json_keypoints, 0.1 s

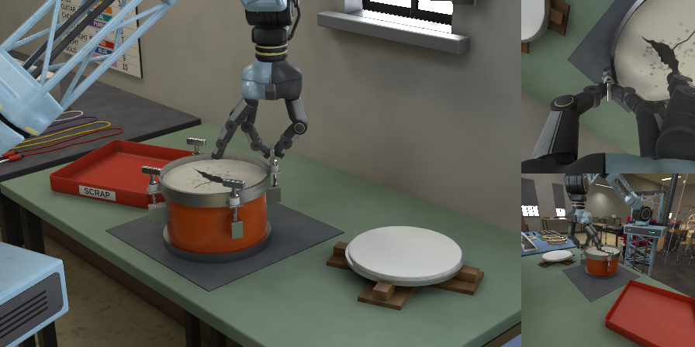R 794 -76 976, 0 0 -100, -43 90 0, 1, tips 0 -12 175, 30 105 172, 0 13 178, -30 105 172. Camera -557 -877 1555, 79 49 -37, 51 -86 -3
{"arm": {"points": [793.8, -75.8, 1095.9, 798.5, -85.5, 975.9, 789.3, -66.2, 975.9], "thumb": [0.0, -12.0, 174.6], "index": [30.3, 104.8, 171.5], "middle": [0.0, 12.7, 177.8], "ring": [-30.3, 104.8, 171.5]}}

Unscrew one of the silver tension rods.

{"arm": {"points": [794.0, -76.2, 1097.3, 798.5, -85.4, 977.3, 789.9, -67.4, 977.3], "thumb": [0.0, 13.6, 159.9], "index": [30.3, 97.9, 174.8], "middle": [0.0, -31.6, 149.3], "ring": [-30.3, 97.9, 174.8]}}
